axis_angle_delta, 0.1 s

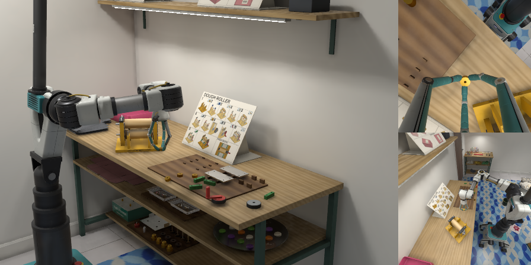R 562 -54 863, 0 0 -100, -18 98 0, 19, tips 0 -14 199, 14 9 199, -15 9 200. Base. Camera -722 -2021 1663, 58 76 -29, 79 -61 -1

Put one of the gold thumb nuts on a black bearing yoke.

position: 1.5 3.4 2.9; rotation: 0.00 0.00 1.00 20.0; gripper: 0.5; thumb: 0.0 1.2 -0.4; index: -1.5 -0.8 -0.6; middle: 1.6 -1.1 -0.7
base: 0.0 0.0 0.0
